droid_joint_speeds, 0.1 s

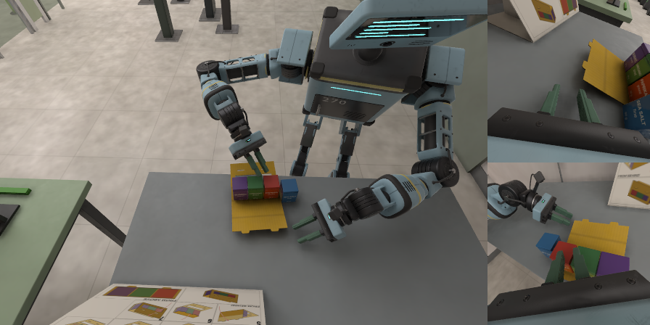R joints 89 74 -54 119 -83 40 -14, 541 -246 105, 53 67 -52, 78 -63 0, 18. L joints 97 11 -63 72 -113 44 -9, 679 -87 26, 43 -72 -54, -86 -52 1, 34. Torso joints 331. Base. Camera 989 -153 747, -57 -20 -79, -30 95 -2

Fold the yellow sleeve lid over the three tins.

[-0.01, 0.00, 0.03, -0.05, 0.16, 0.04, -0.20, 0.84, 0.00, -0.02, 0.00, -0.04, 0.00, -0.01, -0.02, 0.69, 0.000, 0.000, 0.000, 0.00]
